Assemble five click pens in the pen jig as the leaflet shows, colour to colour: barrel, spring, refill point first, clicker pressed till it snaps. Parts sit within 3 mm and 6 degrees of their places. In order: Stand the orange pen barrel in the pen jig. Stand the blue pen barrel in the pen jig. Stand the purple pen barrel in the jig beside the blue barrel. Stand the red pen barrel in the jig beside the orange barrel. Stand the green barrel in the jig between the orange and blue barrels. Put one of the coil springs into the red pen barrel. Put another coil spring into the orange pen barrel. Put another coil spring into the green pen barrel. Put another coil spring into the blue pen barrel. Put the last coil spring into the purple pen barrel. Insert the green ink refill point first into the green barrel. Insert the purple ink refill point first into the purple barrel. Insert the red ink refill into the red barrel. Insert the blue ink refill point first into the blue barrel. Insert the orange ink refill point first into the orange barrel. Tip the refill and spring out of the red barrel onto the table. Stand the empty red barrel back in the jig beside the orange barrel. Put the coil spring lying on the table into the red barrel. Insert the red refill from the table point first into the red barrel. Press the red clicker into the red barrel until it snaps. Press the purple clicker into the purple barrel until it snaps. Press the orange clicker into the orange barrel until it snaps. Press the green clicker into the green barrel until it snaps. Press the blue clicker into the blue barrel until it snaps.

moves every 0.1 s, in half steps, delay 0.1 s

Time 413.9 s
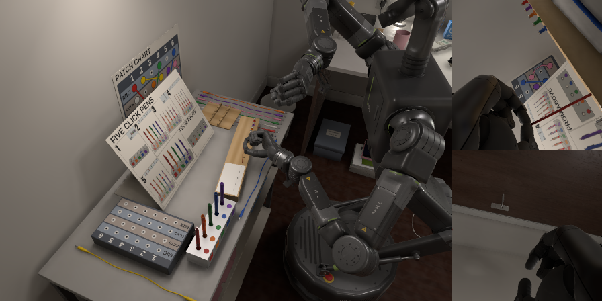C545 R531634436410536476516477404004t517533606i518561608m506543574r490540566l479539560e576602547 L514700463401502513487508401000t518461606i519448608m507456568r490459560l478460555e584700359

R491502507494504487500 L502502500t499500500i500501500
R483504510489508480500 Lt500501500i500499500
R478506513487510474500 Lt500505500i499493500m500500502r500500502l500500502
R474506515486510470500e503500508 Lm500501504r500501503
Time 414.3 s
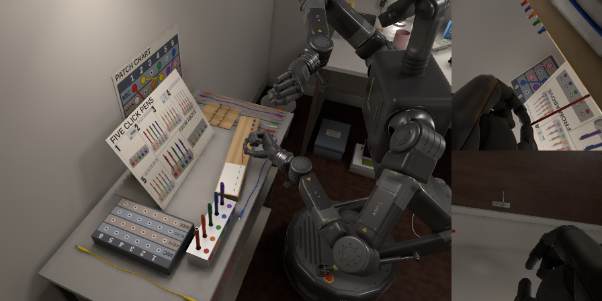C545 R529635437412542477511472405004t517533606i518561608m506543574r490540566l479539560e576603548 L514700462401502513487508401000t517461606i519448608m507456568r490459560l478460555e585700359

R474508517485512466500 Li499494500r500501504
R472508516483512465500 Lm500501503l500500502
R472508516483512465500 L502496502i500499500m500500502r500500502
R472510516483512465500 L500488502500500498500m500500502r500500502
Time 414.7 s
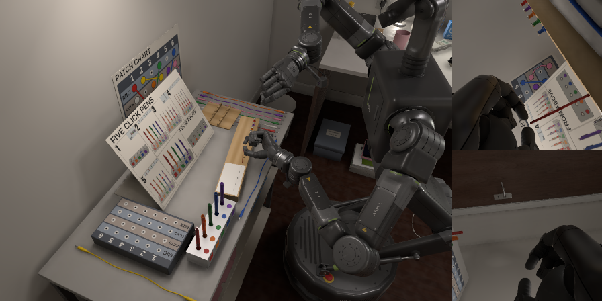C545 R523638440424561478495460408004t517533606i518561608m506543574r490540566l479539560e576604549 L514700462401502513487508401002t517466606i518440608m507457572r490460565l478460558e585700359

R471510518483512465500 L502480502499498496500l501500501
R469510518485512466500 L502480500495496489500
R469510518485512466500 L502488500494496483500l501501501
R472508516485512466500e505492497 L500492500493494479500
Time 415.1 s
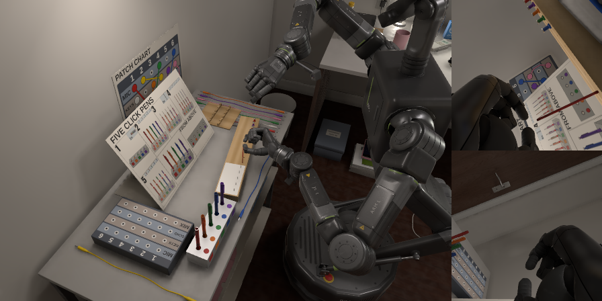C545 R517641443439575476476453415004t517533606i518561608m506543574r490540566l479539560e576605550 L514698463401507511489507401003t517466606i518440608m507457574r490460566l479460559e582698359

R472510516483512465500e503494496 L502494502491492477500
R472508516483512465500e503492494 L502494502489492476500
R471510518483512465500e499498496 L502494502491494479500
R471510518483512465500e494508499 L502496500494496485500
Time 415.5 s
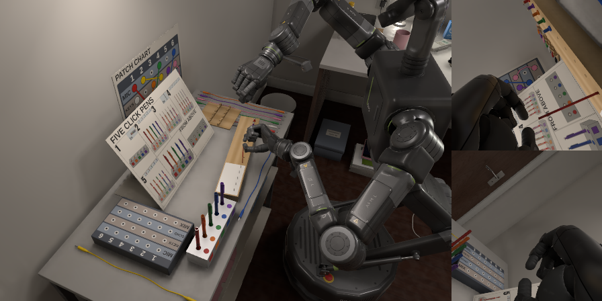C545 R512644446454584472461452422004t517533606i518561608m506543574r490540566l479539560e576604549 L514697462402521506494503400003t517466606i518440608m507457574r490460566l479461559e574691359

R469512518483512465500 L502496500495498489500
R470512516485512466500
R469512518485512466500
R471512518483512465500
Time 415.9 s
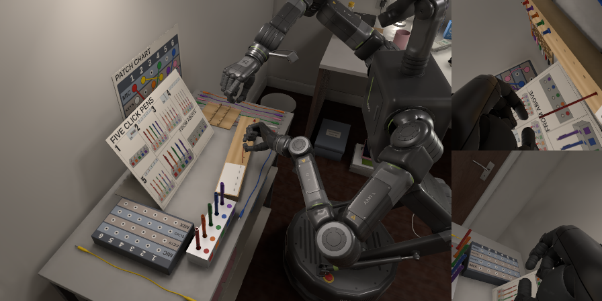C545 R506647449474590464441456433004t517533606i518561608m506543574r490540566l479539560e574608550 L514698462404529504496500400003t517466606i518440608m507457574r490460566l479461559e571688360

R471512518483512465500
R471514518484512468500
R471514518484512468500
R471514518483512465500
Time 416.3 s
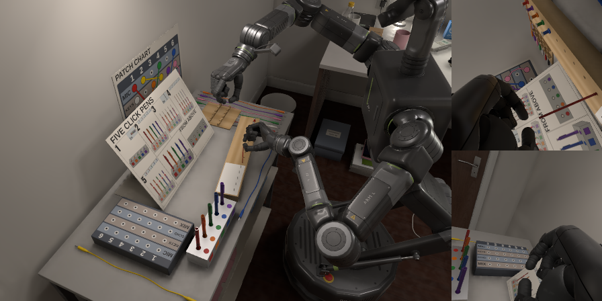C545 R500650452492589455426464443004t517533606i518561608m506543574r490540566l479539560e569618551 L514697462404529504496500400003t517466606i518440608m507457574r490460566l479461559e571688360

R469512518483512465500
R470512516485512466500e484530486
R472514516485512466500
R472514516483512465500
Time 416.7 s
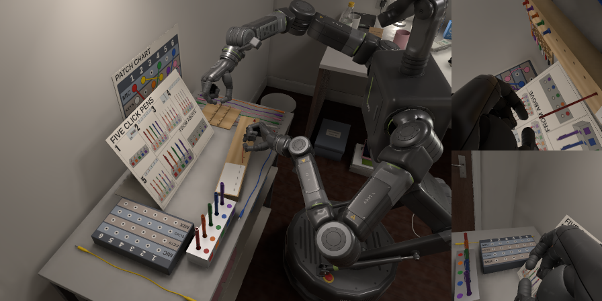C545 R494653455509583445415478453004t517533606i518561608m506543574r490540566l479539560e566626550 L514697462404529504496500400003t517466606i518440608m507457574r490460566l479461559e571688360

R471516520483514465500
R471514518482512467500
R471516518484512468500
R472516516485512466500
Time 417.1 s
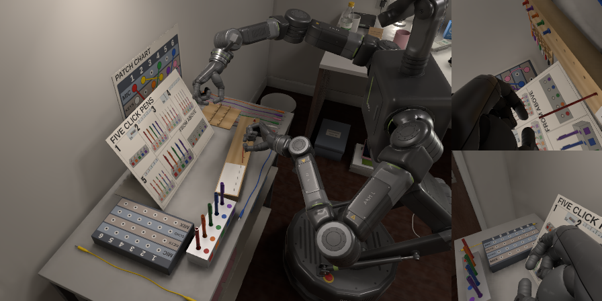C545 R488656458523572434408494462004t517533606i518561608m506543574r490540566l479539560e563632547 L514697462404529504496500400003t517466606i518440608m507457574r490460566l479461559e571688360

R474514517485512466500
R478512515486510470500
R482512514487510476500
R486506510490508483500
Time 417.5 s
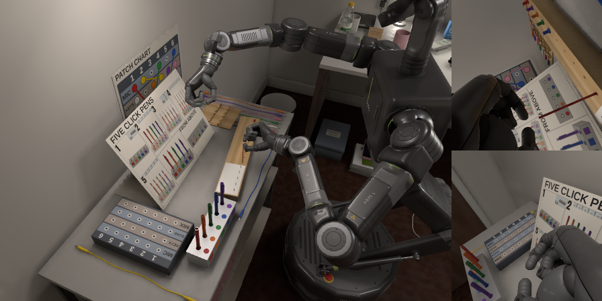C545 R484659461531560426406510468004t517533606i518561608m506543574r490540566l479539560e560638542 L514697462404529504496500400003t517466606i518440608m507457574r490460566l479461559e571688360

R491504507493504489500
R497500504497502494500
hold
hold
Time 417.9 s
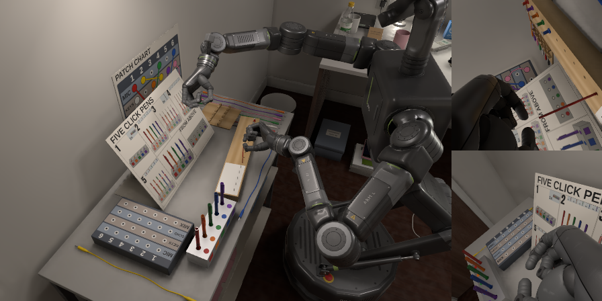C545 R481660462534553422406517471004t517533606i518561608m506543574r490540566l479539560e559640540 L514697462404529504496500400003t517466606i518440608m507457574r490460566l479461559e571688360

hold
L501508504
L503516508500498500500
L503520508
L501516504
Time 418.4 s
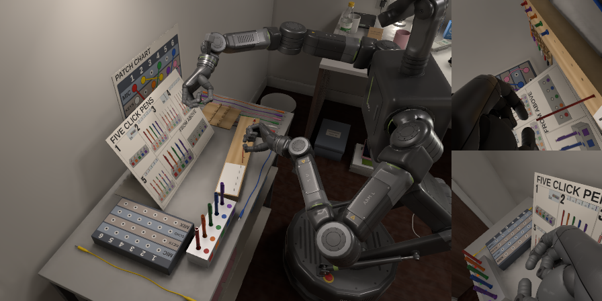C545 R481660462534553422406517471004t517533606i518561608m506543574r490540566l479539560e559640540 L514699463404529504496500400003t517466606i518440608m507457574r490460566l479461559e571689361

L502510500
hold
hold
hold
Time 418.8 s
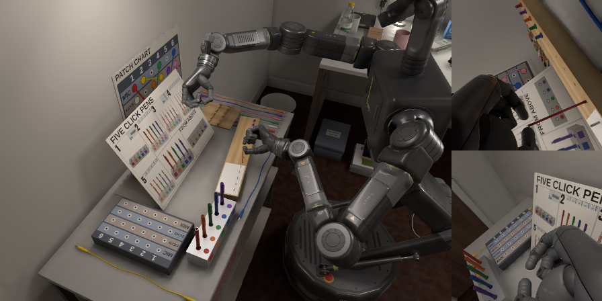C545 R481660462534553422406517471004t517533606i518561608m506543574r490540566l479539560e559640540 L514702463404529503497500400003t517466606i518440608m507457574r490460566l479461559e572691361

L502498502t500498500i500503500
L502500502502502500500t500496500i500505500
Lt500496500
L502498500i500505500
Lt500498500i501505500
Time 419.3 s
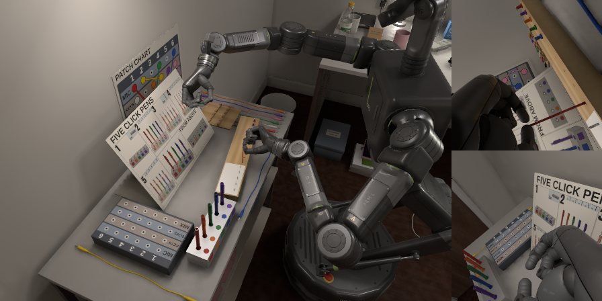C545 R481660462534553422406517471004t517533606i518561608m506543574r490540566l479539560e559640540 L514702463404529504496501400000t517462606i519444608m507457574r490460566l479461559e573691361

hold
Lt500497500
Lt500496500
Lt500500499
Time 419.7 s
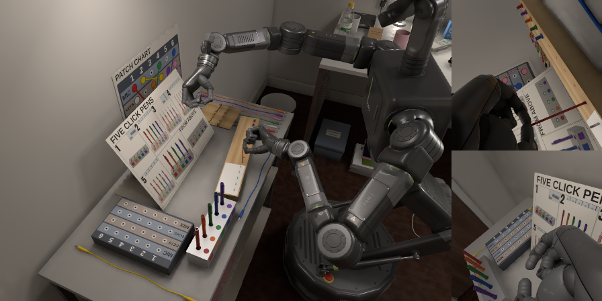C545 R481660462534553422406517471004t517533606i518561608m506543574r490540566l479539560e559640540 L514702463404529504496501400000t517461607i519448608m507457574r490460566l479461559e573691361

Lt500499498i500504498r500500499
Lt501497497i501505497m500500497r500500497l500500497
L502496500
L502480500m500500497r500500497
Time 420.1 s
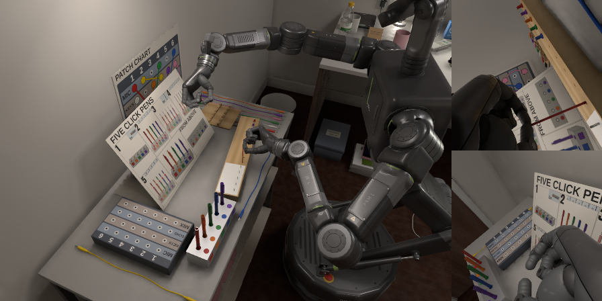C545 R481660462534553422406517471004t517533606i518561608m506543574r490540566l479539560e559640540 L514702463404529504496501400000t517461606i519449608m507457572r490460564l479461558e573691361

L502464500m500500497r500500497l501499498
L500452500m500500497r500500497l501499498
L495452495498498500500m500500497r500500497l501499498
L483456479498494500500m500500497r500499497l500500498
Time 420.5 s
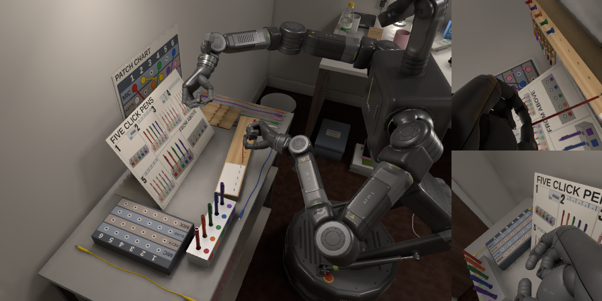C545 R481660462534553422406517471004t517533606i518561608m506543574r490540566l479539560e559640540 L514696463404529504496501400000t518461606i520449608m507457569r490460561l479460555e571688361

L469460463500490500500
L453460445500484500500m500499498l500499498e498458471
L441454431500480500500
L436452425500480500500r500499499
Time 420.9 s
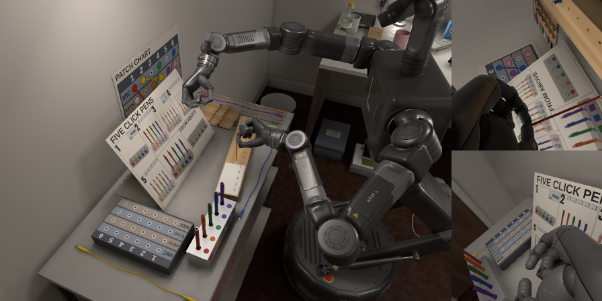C545 R481660462534553422406517471004t517533606i518561608m506543574r490540566l479539560e559640540 L506687454404529496504500400000t518461606i520449608m507456565r490459558l479459552e569682358

L434450422500480500500
L434450424500478500500
L434452422500478500500
L438452419500478500500
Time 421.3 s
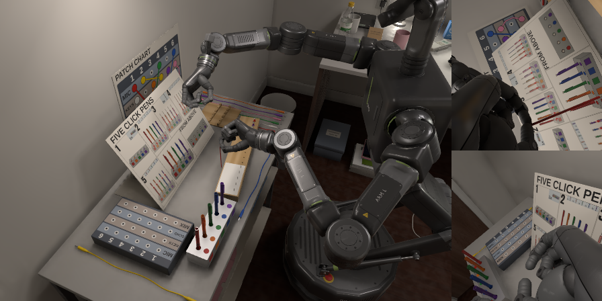C545 R481660462534553422406517471004t517533606i518561608m506543574r490540566l479539560e559640540 L494679440406530484517500401000t518461606i520449608m507456565r490459558l479459552e570673352

L445454414500478500500
L458456407500478500500
L469460401500478502500
L484464395500478502500
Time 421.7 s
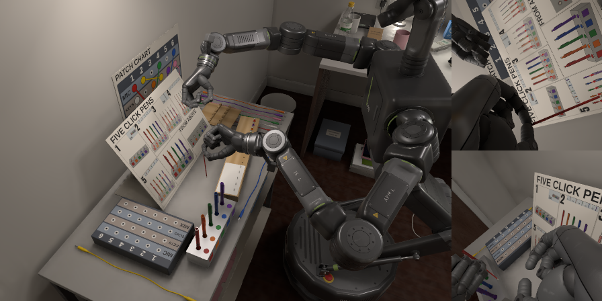C545 R481660462534553422406517471004t517533606i518561608m506543574r490540566l479539560e559640540 L482670420410530469533500406000t518461606i520449608m507456565r490459558l479459552e572667348

L493468392500478500500
L499470391500478500500
L501470391500478500500
L501470393498478500500e545468470
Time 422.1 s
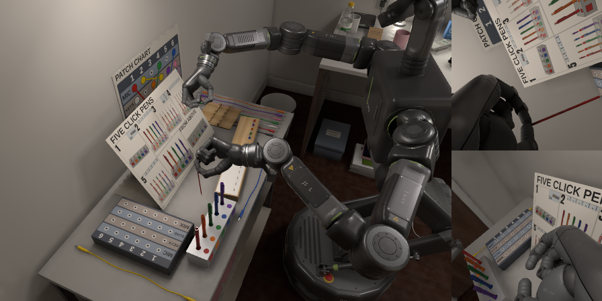C545 R481660462534553422406517471004t517533606i518561608m506543574r490540566l479539560e559640540 L480664397415530456547501412000t518461606i520449608m507456565r490459558l479459552e581661340

L498472397498478500500
L498480409500482500500
L500494427500486500500
L502510456500490500500
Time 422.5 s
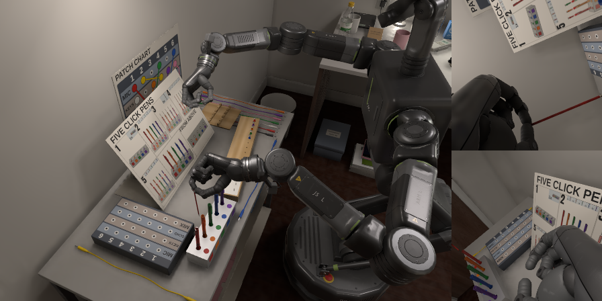C545 R481660462534553422406517471004t517533606i518561608m506543574r490540566l479539560e559640540 L480660377422530445558500418000t518461606i520449608m507456565r490459558l479459552e589656335

L503520480
L503516496
hold
hold
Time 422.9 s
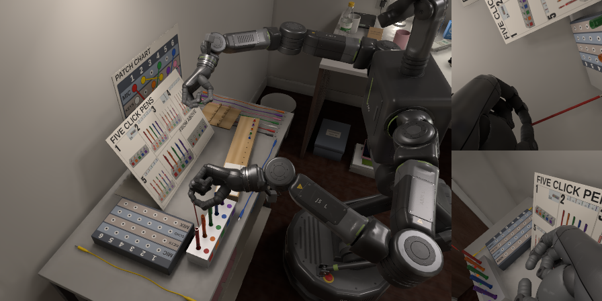C545 R481660462534553422406517471004t517533606i518561608m506543574r490540566l479539560e559640540 L480663372424530442561500420000t518461606i520449608m507456565r490459558l479459552e592656334

hold
hold
L504498503499500506500
L504500503501500510500
L506502501500500512500
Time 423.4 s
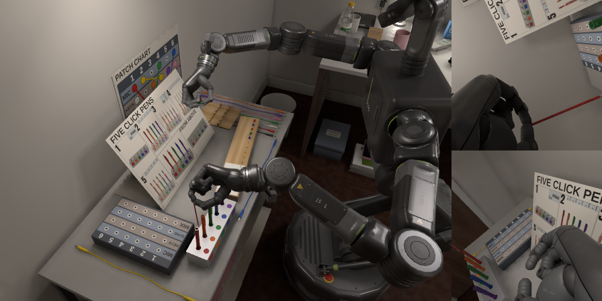C545 R481660462534553422406517471004t517533606i518561608m506543574r490540566l479539560e559640540 L480663373424530442561501420000t518461606i520449608m507456565r490459558l479459552e592656334

L506502501501500510500
L504500503
hold
hold
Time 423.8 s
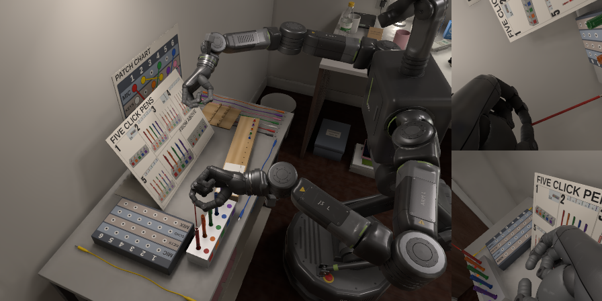C545 R481660462534553422406517471004t517533606i518561608m506543574r490540566l479539560e559640540 L480664372422524442560505420000t518461606i520449608m507456565r490459558l479459552e594656333

hold
L504494503
L504494503502500502500
L502500500
L502510500
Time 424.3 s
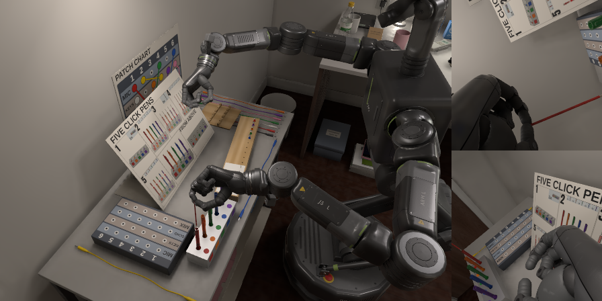C545 R481660462534553422406517471004t517533606i518561608m506543574r490540566l479539560e559640540 L480664373422524442560505420000t518461606i520449608m507456565r490459558l479459552e593656333

L502516500
L504520503
L502520502
L502526502
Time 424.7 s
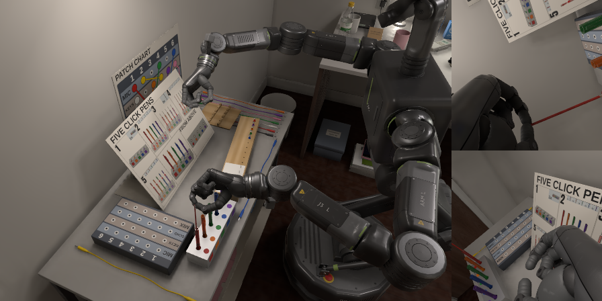C545 R481660462534553422406517471004t517533606i518561608m506543574r490540566l479539560e559640540 L480667373422524443560506421000t518461606i520449608m507456565r490459558l479459552e594657333

L502540502
L502552502
L502562502
L502564500
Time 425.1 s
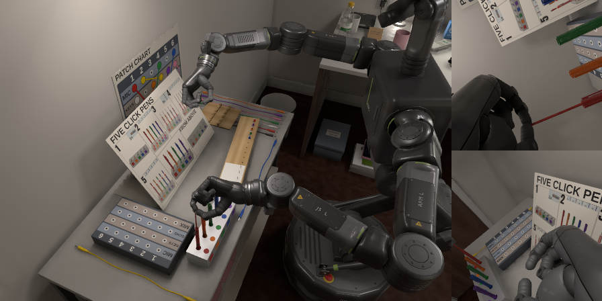C545 R481660462534553422406517471004t517533606i518561608m506543574r490540566l479539560e559640540 L480675373422524443560507420000t518461606i520449608m507456565r490459558l479459552e594659333

L504554501
L504540503
L502520502
hold
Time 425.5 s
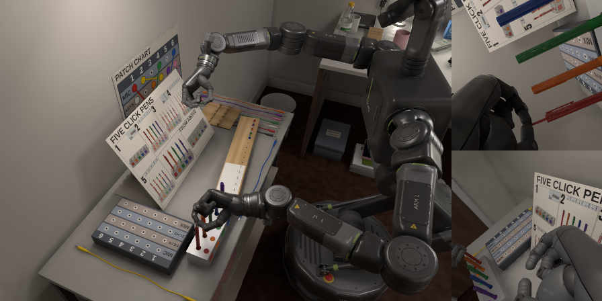C545 R481660462534553422406517471004t517533606i518561608m506543574r490540566l479539560e559640540 L480686373422524443560507420000t518461606i520449608m507456565r490459558l479459552e594663334

hold
hold
L504502503
L504508501
L502512500
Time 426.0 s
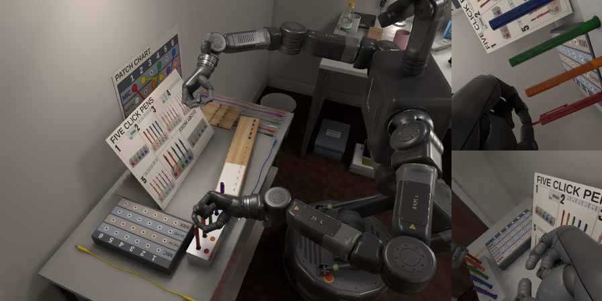C545 R481660462534553422406517471004t517533606i518561608m506543574r490540566l479539560e559640540 L480687373422524443560507420000t518461606i520449608m507456565r490459558l479459552e594663334

L502512500
hold
hold
L502498502
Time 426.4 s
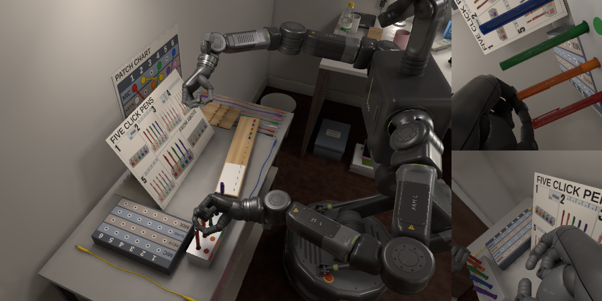C545 R481660462534553422406517471004t517533606i518561608m506543574r490540566l479539560e559640540 L480690372422524443560507420000t518461606i520449608m507456565r490459558l479459552e594664334

hold
Lt500497499i500503498r499499500l500500501
Lt500499499i500501499
Lt501500500i501500500r500501500l500500499
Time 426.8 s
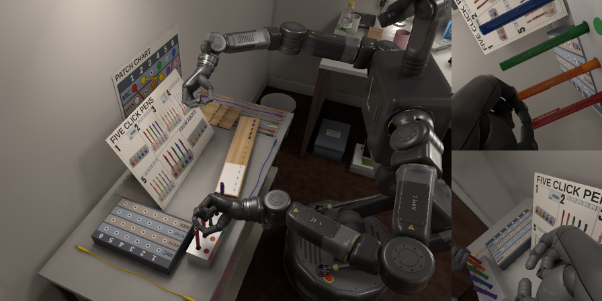C545 R481660462534553422406517471004t517533606i518561608m506543574r490540566l479539560e559640540 L480690372422524443560507420000t518461606i520449608m507456565r490458558l479459552e594664334

Lt500501500i500499500r501501500l500500499
Lt500502500i500498500
Lt500503500i500497500
Lt500504500i500497500
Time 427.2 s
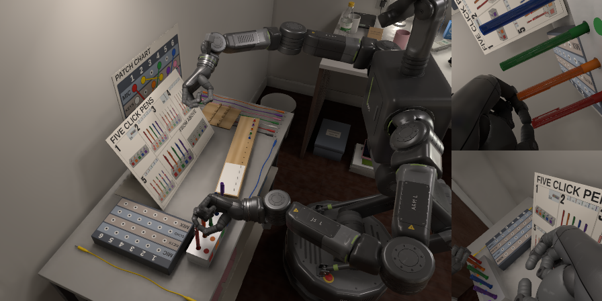C545 R482660462534553422406517471004t517533606i518561608m506543574r490540566l479539560e559640540 L480690372422524443560507420000t518462606i520447608m507456565r491459558l478459552e594664334

Lt500506501i499492500m500501504r500500502l501501502
Lt500503500i499492500m500500506r500502503l501502503
Lt499500500i499493500m500500506r499501506l500502505
Lt500498500i499499500m499500505l500501504
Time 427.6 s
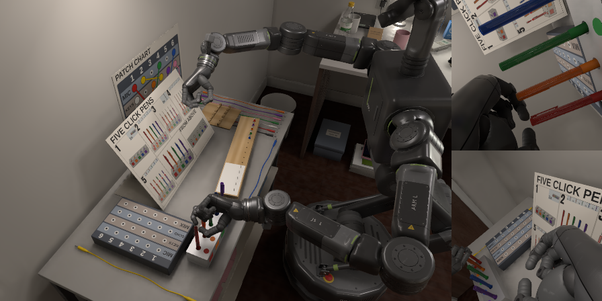C545 R481660462534553422406517471004t517533606i518561608m506543574r490540566l479539560e559640540 L480690372422524443560506420004t518468607i519440608m507457568r491460560l479460554e594664334

Lt500499500i499502500l500500503
Lm500500502r500500502
Lr500500502l500500502
Lm500500501
hold
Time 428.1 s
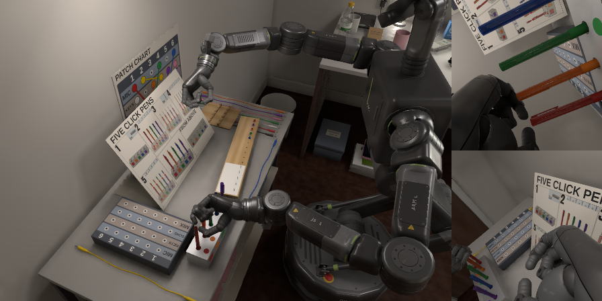C545 R481660462534553422406517471004t517533606i518561608m506543574r490540566l479539560e559640540 L480690372422524443560506420003t517466606i518440608m506457574r490460565l478461559e594664334

hold
L502490502
L502474502
L502464502
L504464503
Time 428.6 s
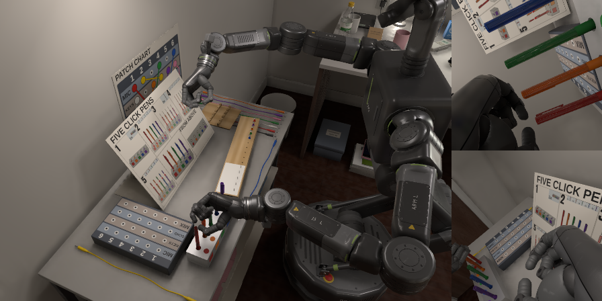C545 R481660462534553422406517471004t517533606i518561608m506543574r490540566l479539560e559640540 L480687373422524443560507420003t518466606i518440608m506457574r490460566l478461559e594664334

L504472501
hold
hold
hold
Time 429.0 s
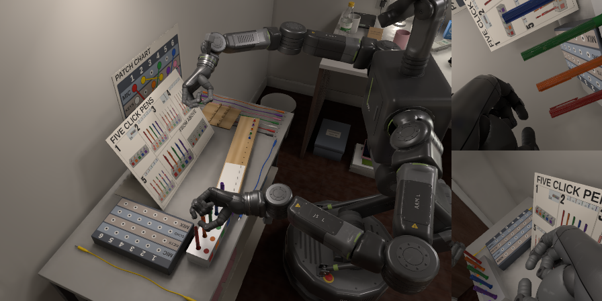C545 R481660462534553422406517471004t517533606i518561608m506543574r490540566l479539560e559640540 L480683372422524443560506420003t518466606i518440608m506457574r490460566l478461559e594662334

L510482501
L520466501
L531448498
L537438497
L543430496
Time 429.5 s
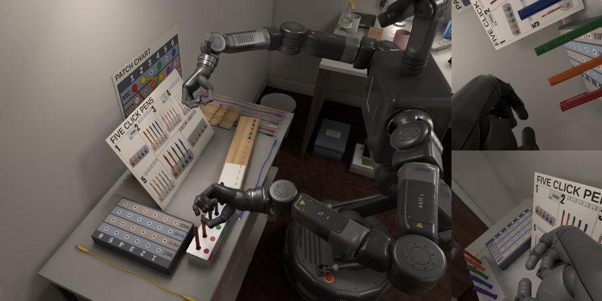C545 R481660462534553422406517471004t517533606i518561608m506543574r490540566l479539560e559640540 L483678372422524443560507420003t518466606i518440608m506457574r490460566l478461559e597659332

L545424496
L541430496
L535442497
L526458500
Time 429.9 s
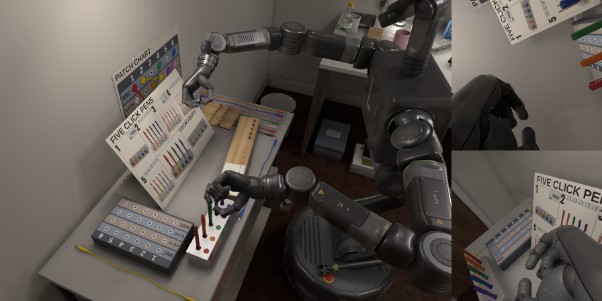C545 R482660462534553422406517471004t517533606i518561608m506543574r490540566l479539560e559640540 L491665371422524443560507420003t518466606i518440608m506457574r490460566l478461559e604651330

L518470500
L510482501
hold
hold
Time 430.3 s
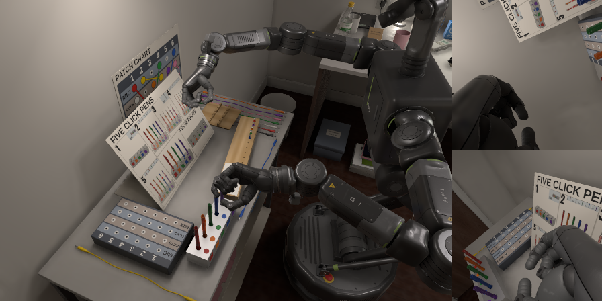C545 R481660462534553422406517471004t517533606i518561608m506543574r490540566l479539560e559641540 L495659371422524443560506420003t518466606i518440608m506457574r490460566l478461559e607649329

hold
R502504502 L502504502
R500518502e492548499 L500518502498500498500e498516500
R500538502e484590500 L500538502e496530499
R498558502500500498500e482616500 L498552502e498538500
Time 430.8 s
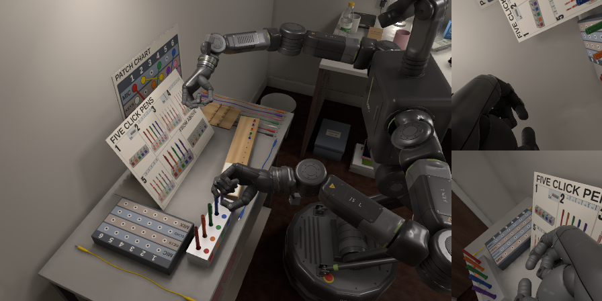C545 R481661462534553422406517471004t517533606i518561608m506543574r490540566l479539560e559643540 L495660371422524443560506420003t518466606i518440608m506457574r490460566l478461559e607649329

R498558502e484612500 L498556502e500534500
R502550500e484600500 L502550502e500530500
R504542501e484590502 L504542503e502526500
R506536503e484588500 L504536503e502524500
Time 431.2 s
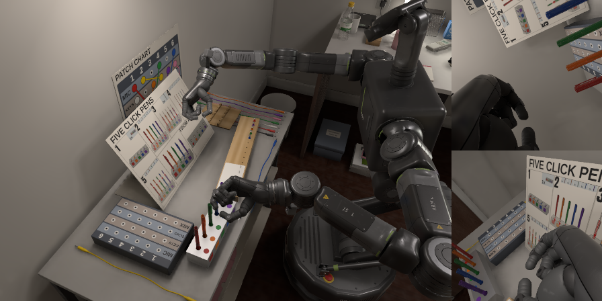C545 R481673462534553422406518471004t517533606i518561608m506543574r490540566l479539560e556665540 L494672371422525442560505420003t518466606i518440608m506457574r490460566l478461559e606656329

R506534503e482588496 L506536503e502518502
R504520501500500502500e481580489 L506522501e506512503
R506502499e486554484 L506504501500500502500e508500503
Re494524485
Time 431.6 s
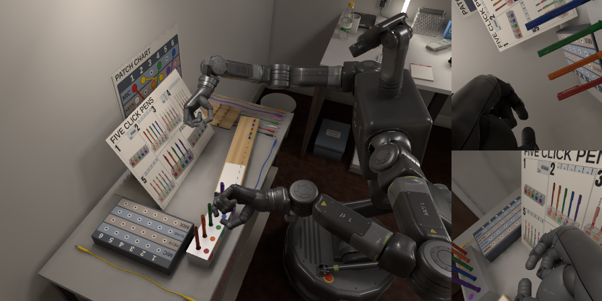C545 R481680462534553422406518471004t517533606i518561608m506543574r490540566l479539560e552683540 L495679371422525442560505420003t518466606i518440608m506457574r490460566l478461559e607660329

hold
L504498501
R502502502
hold
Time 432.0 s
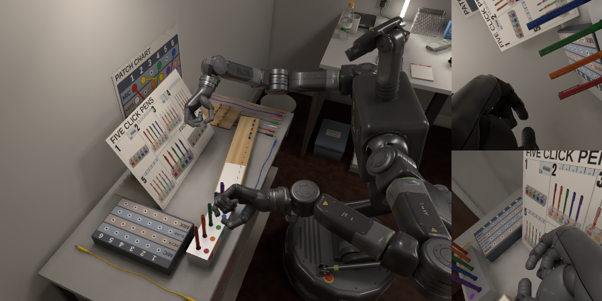C545 R482680462533553422406517471004t517533606i518561608m506543574r490540566l479539560e552686539 L495678371422524443560506420003t518466606i518440608m506457574r490460566l478461559e608659330

R506494499502502500500
R517486490510506499500
R531480482519510496500
R542480473525514495500
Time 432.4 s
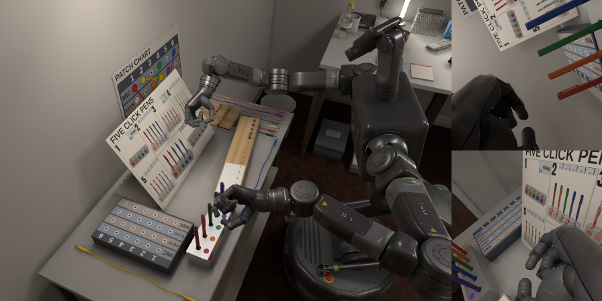C545 R482679462533554422406518472004t517533606i518561608m506543574r490540566l479539560e552685539 L495678370422524443560506420003t518466606i518440608m506457574r490460566l478461559e608659330

R544490474529518496500
R540504475533522498500
R537516477534524501500
R536522477532526504500
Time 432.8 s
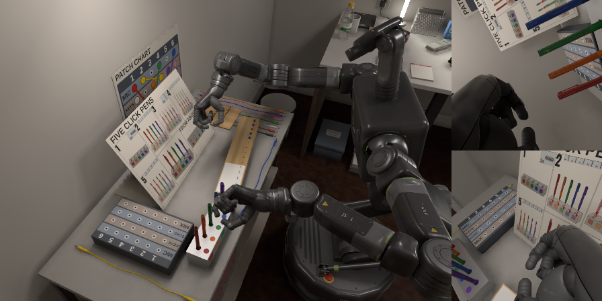C545 R490678456525568431404525489004t517533606i518561608m506543574r490540566l479539560e551679540 L495678370422524443560506420003t518466606i518440608m506457574r490460566l478461559e607659330

R535526479529526508500
R535528479526528514500
R536528477524528519500
R538526473519526525500
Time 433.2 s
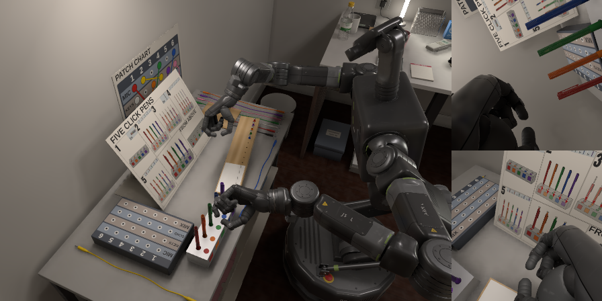C545 R495683452512580442403521509004t517533606i518561608m506543574r490540566l479539560e550676538 L495678370422524443560506420003t518466606i518440608m506457574r490460566l478461559e607659330

R541526469514524528500
R543526466508522533500e497502477
R546526462499518536500
R550522458491514537500
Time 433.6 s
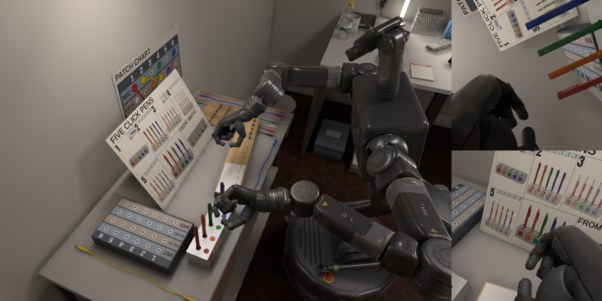C545 R502690446484587453405499530004t517533606i518561608m506543574r490540566l479539560e550676534 L495678370422524443560506420003t518466606i518440608m506457574r490460566l478461559e607659330

R554522457483510536500
R559520456477504535500
R560520460473500533500e503544478
R562520462470498528500e505546480
